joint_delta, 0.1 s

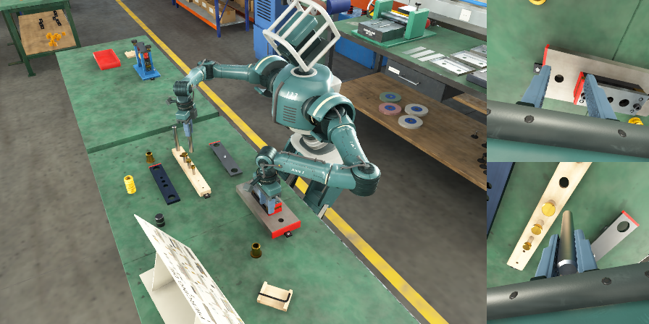R joints 85 51 -77 104 -91 99 96, 454 -234 165, 0 0 -100, -68 -73 0, 20. L joints 79 72 -77 122 88 -93 -129, 371 302 128, 0 0 -100, 1 -100 0, 46. Torso joints 382. Base. Camera 860 1149 1067, -34 -72 -61, -89 46 -4

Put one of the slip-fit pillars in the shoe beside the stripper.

R507470504592524508604480 L506480493370491505462500 B500500500
